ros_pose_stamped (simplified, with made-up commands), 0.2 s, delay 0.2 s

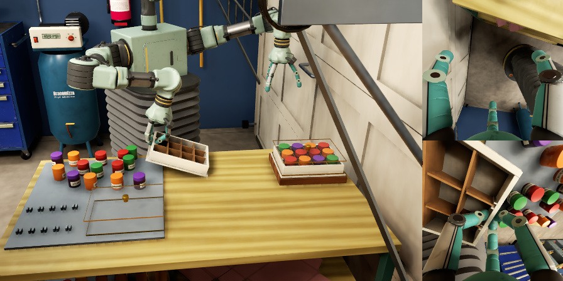R 386 -233 100, -16 -26 -95, -60 -74 30, 1, tips 0 -15 145, 5 2 145, -4 3 146. L 490 307 234, 0 0 -100, 22 -98 0, 142, tips 0 82 147, 71 -41 147, -71 -41 147. Base. Camera 1550 -906 769, -69 56 -45, 63 78 0
right_pose: {position: {x: 0.3860, y: -0.2335, z: 0.1000}, orientation: {x: 0.931, y: -0.330, z: -0.034, w: 0.150}}
right_gripper: {position: 0.0014}
right_thumb: {thumb_x: 0.0000, thumb_y: -0.0150, thumb_z: 0.1454}
right_index: {index_x: 0.0054, index_y: 0.0024, index_z: 0.1453}
right_middle: {middle_x: -0.0045, middle_y: 0.0026, middle_z: 0.1456}
left_pose: {position: {x: 0.4897, y: 0.3069, z: 0.2345}, orientation: {x: 0.994, y: 0.109, z: -0.001, w: 0.001}}
left_gripper: {position: 0.1421}
left_thumb: {thumb_x: 0.0000, thumb_y: 0.0820, thumb_z: 0.1466}
left_index: {index_x: 0.0711, index_y: -0.0410, index_z: 0.1465}
left_middle: {middle_x: -0.0711, middle_y: -0.0411, middle_z: 0.1465}
base: {forward: 0.0000, left: 0.0000, turn_left: 0.000}

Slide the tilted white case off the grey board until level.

right_pose: {position: {x: 0.4226, y: -0.2070, z: 0.0794}, orientation: {x: 0.946, y: -0.308, z: -0.015, w: 0.099}}
right_gripper: {position: 0.0252}
right_thumb: {thumb_x: 0.0000, thumb_y: 0.0078, thumb_z: 0.1318}
right_index: {index_x: -0.0225, index_y: -0.0127, index_z: 0.1213}
right_middle: {middle_x: 0.0242, middle_y: -0.0142, middle_z: 0.1196}
left_pose: {position: {x: 0.4896, y: 0.3069, z: 0.2345}, orientation: {x: 0.994, y: 0.109, z: -0.001, w: 0.000}}
base: {forward: -0.0002, left: 0.0001, turn_left: 0.000}
